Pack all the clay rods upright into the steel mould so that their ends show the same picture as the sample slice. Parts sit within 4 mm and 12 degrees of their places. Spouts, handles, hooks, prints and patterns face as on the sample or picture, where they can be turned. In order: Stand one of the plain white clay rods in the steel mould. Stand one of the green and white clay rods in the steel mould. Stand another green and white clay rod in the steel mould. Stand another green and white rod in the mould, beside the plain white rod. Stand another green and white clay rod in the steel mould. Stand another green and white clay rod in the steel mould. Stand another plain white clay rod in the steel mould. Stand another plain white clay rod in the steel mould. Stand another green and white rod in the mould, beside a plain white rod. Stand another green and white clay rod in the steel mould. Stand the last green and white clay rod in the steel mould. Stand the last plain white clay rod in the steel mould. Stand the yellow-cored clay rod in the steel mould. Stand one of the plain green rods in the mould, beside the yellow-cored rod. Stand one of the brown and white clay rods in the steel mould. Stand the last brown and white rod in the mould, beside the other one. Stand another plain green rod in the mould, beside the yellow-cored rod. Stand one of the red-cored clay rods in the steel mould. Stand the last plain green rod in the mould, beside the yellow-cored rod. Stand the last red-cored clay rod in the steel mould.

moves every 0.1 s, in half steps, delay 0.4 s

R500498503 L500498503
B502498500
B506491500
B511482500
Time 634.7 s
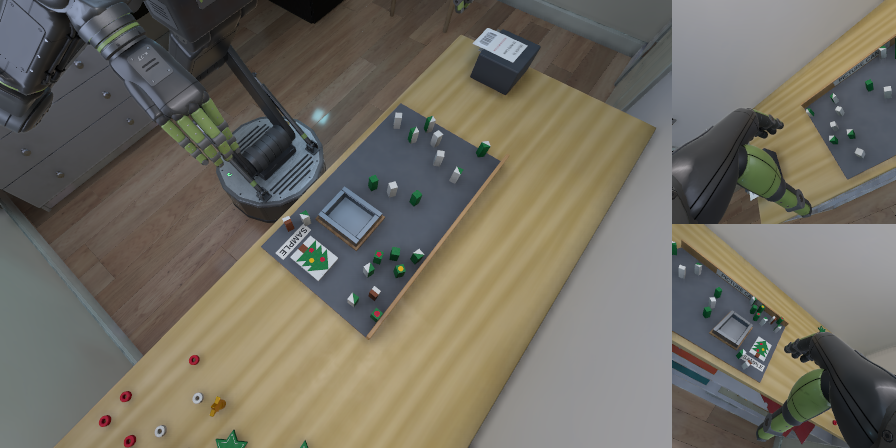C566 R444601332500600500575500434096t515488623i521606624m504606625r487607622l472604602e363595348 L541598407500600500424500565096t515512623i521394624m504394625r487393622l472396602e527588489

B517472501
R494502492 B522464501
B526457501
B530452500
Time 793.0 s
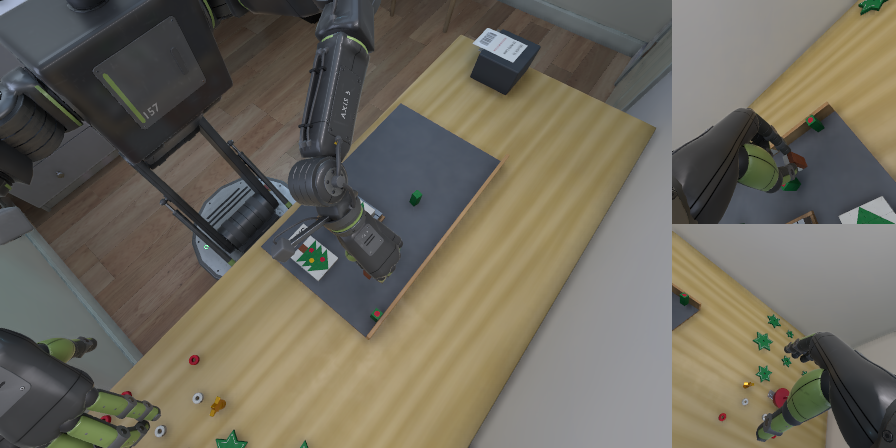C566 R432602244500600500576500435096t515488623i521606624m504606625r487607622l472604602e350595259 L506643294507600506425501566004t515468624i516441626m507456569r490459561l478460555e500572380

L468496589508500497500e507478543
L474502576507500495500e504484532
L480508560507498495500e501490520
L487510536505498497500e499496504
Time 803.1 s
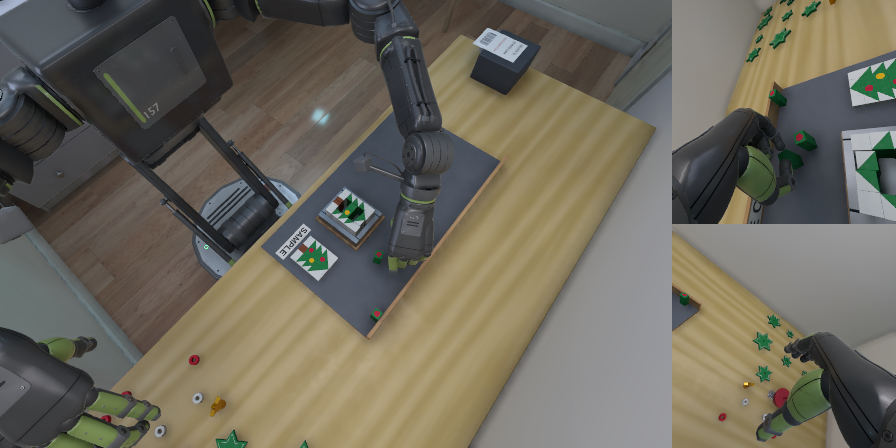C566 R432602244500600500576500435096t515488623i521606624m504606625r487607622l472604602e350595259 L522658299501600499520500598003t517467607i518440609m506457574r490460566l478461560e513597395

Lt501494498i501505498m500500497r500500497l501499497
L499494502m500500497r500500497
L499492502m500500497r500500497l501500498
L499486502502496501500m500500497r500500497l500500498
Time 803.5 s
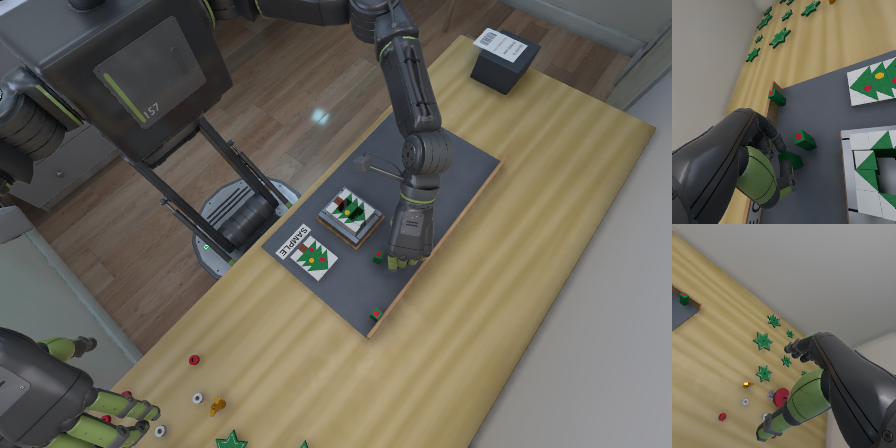C566 R432602244500600500576500435096t515488623i521606624m504606625r487607622l472604602e350595259 L522658299501600499520500598004t517467606i518441608m506457572r490460564l479461558e513597395

L500478503502492501500
L499462504503484500500t500495497m500500497r500500497l500500498e497460503
L498448506507474501500
L491438508511462502500m500500497r500499498l500499498
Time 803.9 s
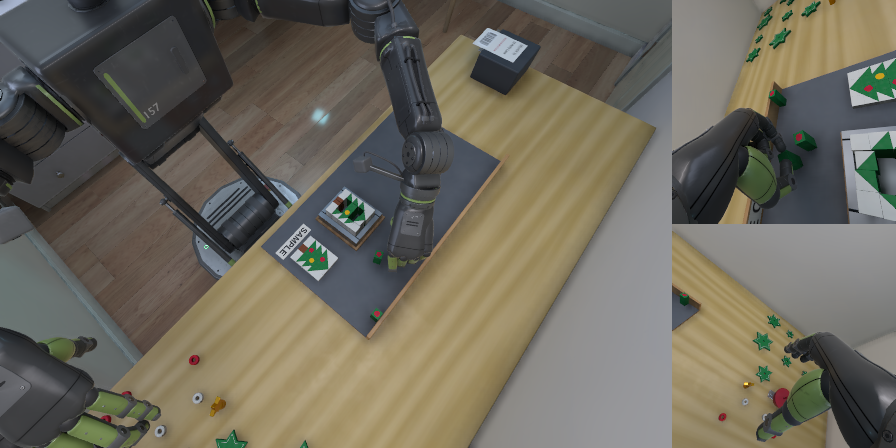C566 R432602244500600500576500435096t515488623i521606624m504606625r487607622l472604602e350595259 L522657299501600500519500598003t518467607i518441609m506457568r490460561l479460555e512596395

L484438515514454502500
L477444523513450503500
L471454530513448506500i501506497m500499499r499499499l500499499e476422503
L463470537513448506500
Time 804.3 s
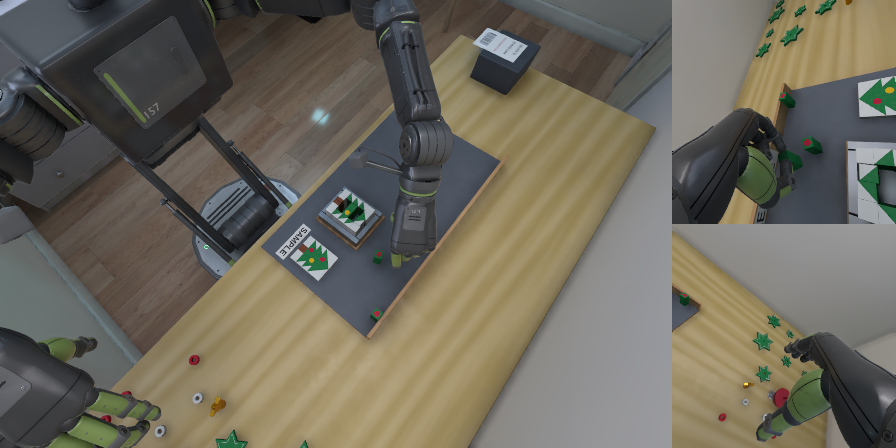C566 R432601244500600500576500435096t515488623i521606624m504606625r487607622l472604602e350595259 L522649300500600504504496600003t518467607i518441609m506456565r491460558l479460553e511585396

L458484543512448508500
L458500545511448509500m500499499r500499499l500500499
L459512544511450509500e493482505
L463522539511456509500e499498502
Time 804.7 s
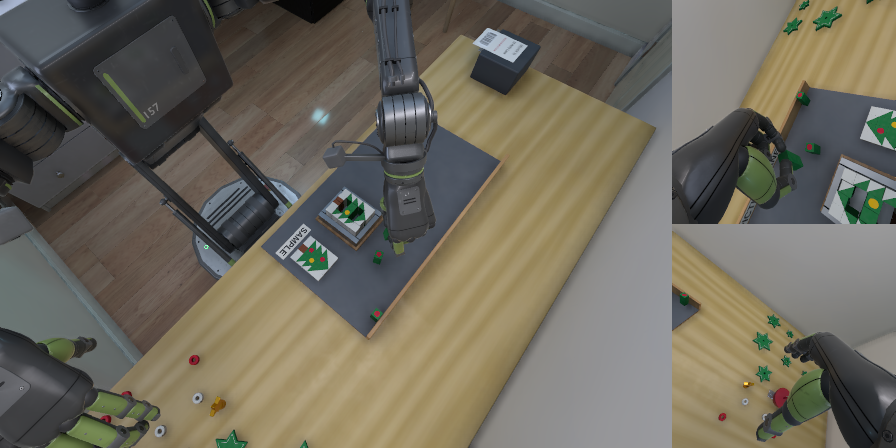C566 R432602244500600501576500435096t515488623i521606624m504606625r487607622l472604602e350595259 L515638306493599513464485592004t518467607i518441609m506456563r490458557l478458552e507568397

L470528532506464508500e503508500
L482524521505476507500e505514497
L491514511503486503500e507516495
L496506505502492501500
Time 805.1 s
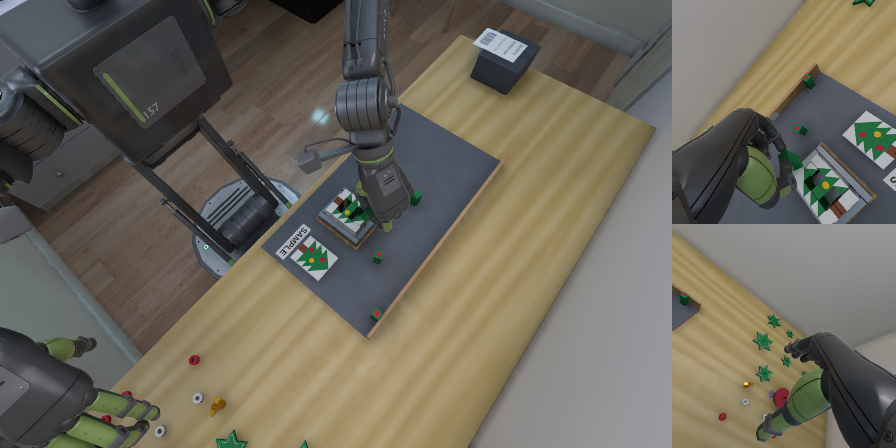C566 R432602244500600500576500435096t515488623i521606624m504606625r487607622l472604602e350595259 L506640315481597516435475572004t518467607i518441609m506455562r490458556l478458551e505563398

hold
L500498503
hold
hold
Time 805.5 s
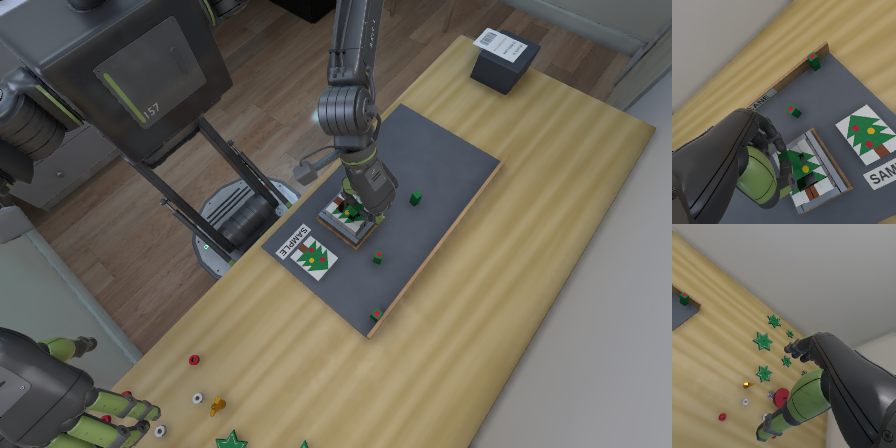C566 R432602244500600500576500435096t515488623i521606624m504606625r487607622l472604602e351596259 L503644318477596516427472562004t518467607i518441609m506455562r490458556l478458551e506565398

L502498501500496500500
L503500500498492499500
L500506500498494499500
L499510502
L500508503
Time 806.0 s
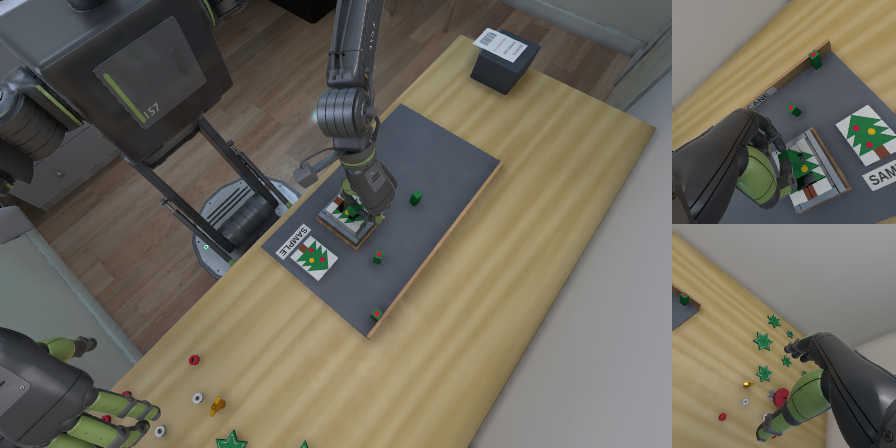C566 R432602244500600500576500435096t515488623i521606624m504606625r487607622l472604602e351596259 L503644317476596516426472561004t518467607i518441609m506455562r490458556l478458551e506565398

L504504501
L506500500
L504500498498500499500
L497500503494500492500
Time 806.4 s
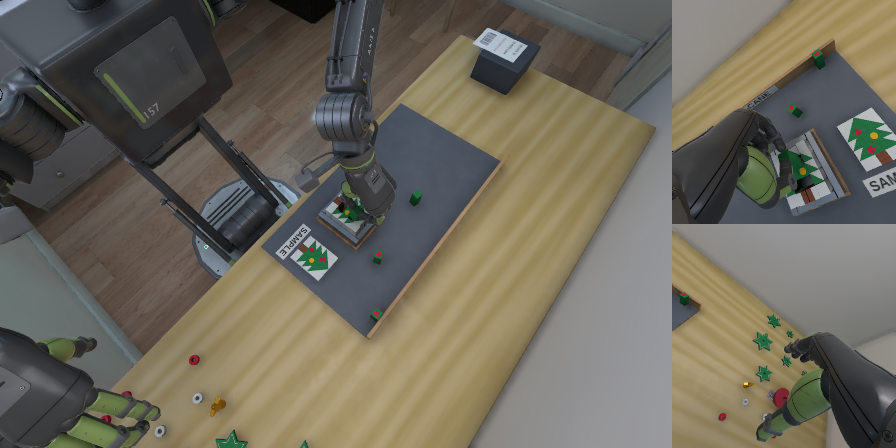C566 R432602244500600500576500435096t515488623i521606624m504606625r487607622l472604602e351596259 L503646317476596514424472559004t518467607i518441609m506455562r490458556l478458551e506566397

L493500508488500484500e502494513
L491502511483500480500e507502517
L491506511482500481500e507504514
L489516509482500481500e503506503
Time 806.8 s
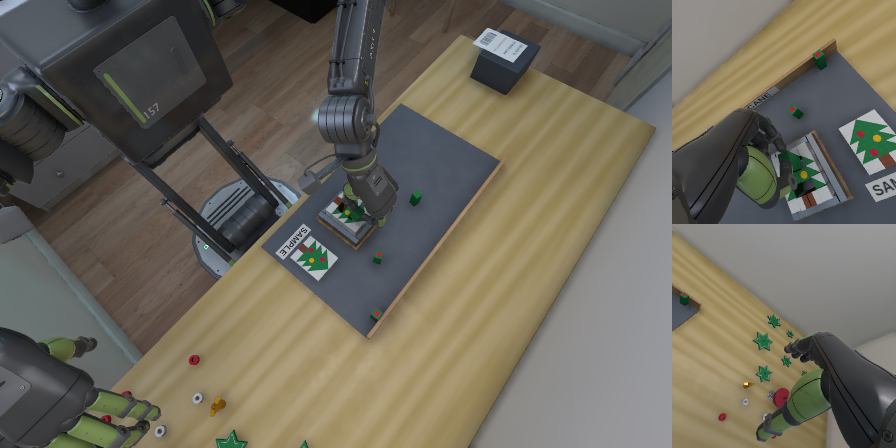C566 R432602244500600500576500435096t515488623i521606624m504606625r487607622l472604602e351596259 L504647316479597513423475559004t518467607i518441609m506455562r490458556l478458551e506566397

L491520508485500481500e510520504
L493526505491500489500e514536499
L496526502e511532494
L499516502e505518494
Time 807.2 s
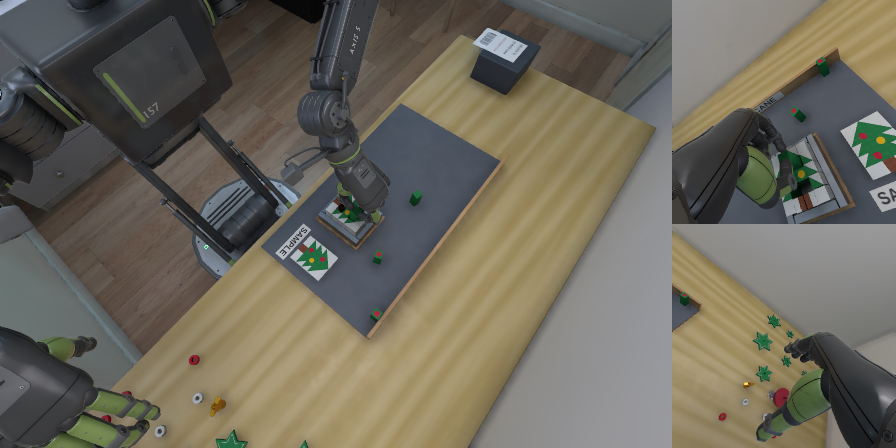C566 R432601244500600500576500435096t515488623i521606624m504606625r487607622l472604602e350595259 L503650318495600498421497562004t518467607i518441609m506455562r490458556l478458551e507566400

hold
hold
hold
L500502503t500498499i500503498
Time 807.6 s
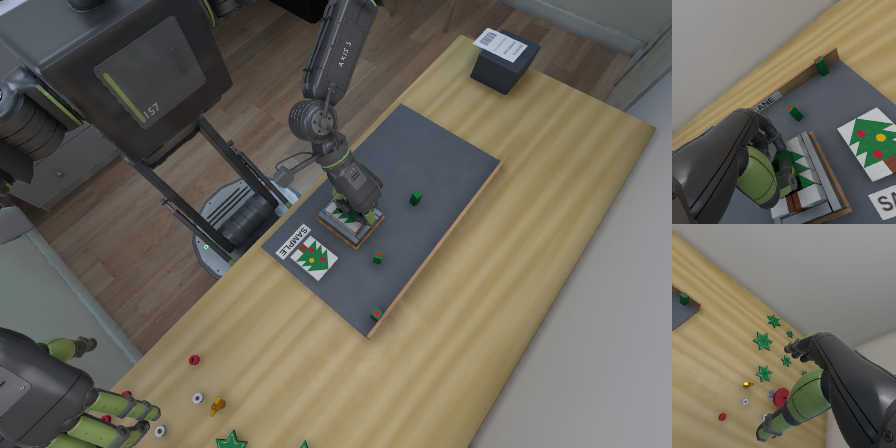C566 R432602244500600500576500435096t515488623i521606624m504606625r487607622l472604602e351595259 L502654317498600496421501561004t518467607i518441609m506455562r490458556l478458551e509571400

L500504503t499500500i500501500
Lt500502500i500498500
Lt500505501i500495500
L499496502t500505500i499493500m500500501r500500501l500500501
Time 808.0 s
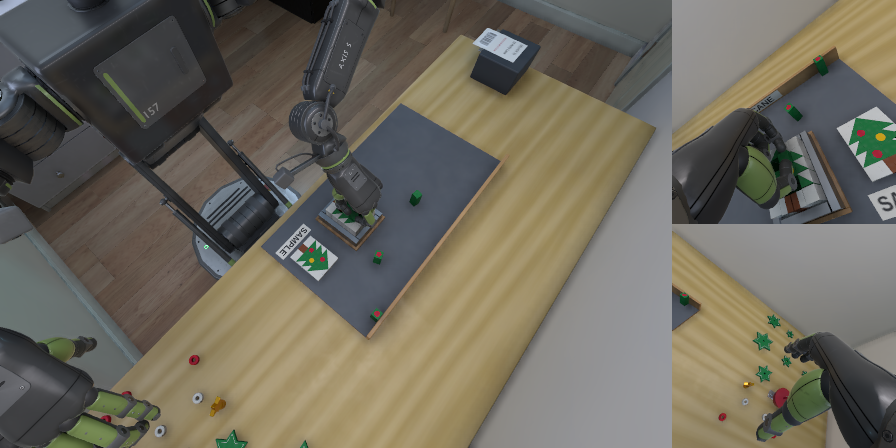C566 R431602244500600500576500435096t515488623i521606624m504606625r487607622l472604602e350595259 L502654317498600496421501561004t518467607i518441609m506455562r490458556l478458551e509572400

L499494502t500502499i499495499m500501505r500500503l500501504
L503490497500496500500t500500499m500502507r500501504l500501503
L508488491501492498500i500500499m500502508r500502507l501502505
L517490475503488497500m500500506r500500504l501500503
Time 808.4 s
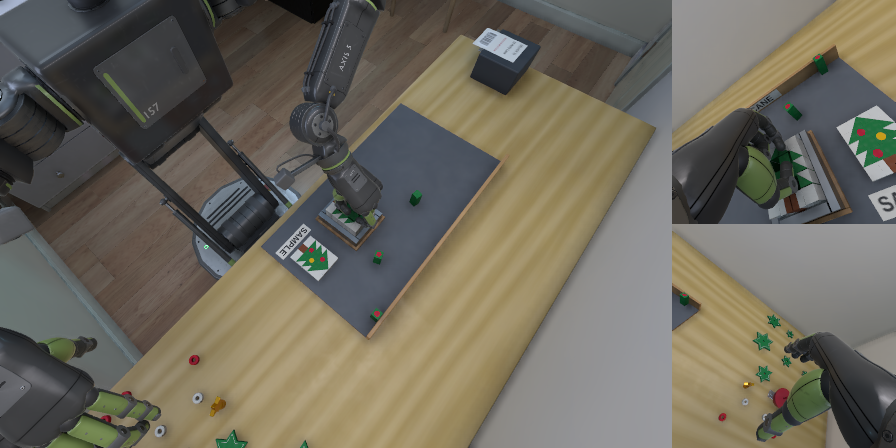C566 R432602244500600500576500435096t515488623i521606624m504606625r487607622l472604602e350595259 L502655317498600496421501561012t517472607i518435609m506455563r490458556l478458551e509572399

L525492459503482497500m500500504r500500503l500500503
L532494445501480498500r500500502l500500502
L537498439501480498500r500501503e477514438
L536506444504480498500m500500501r500500502
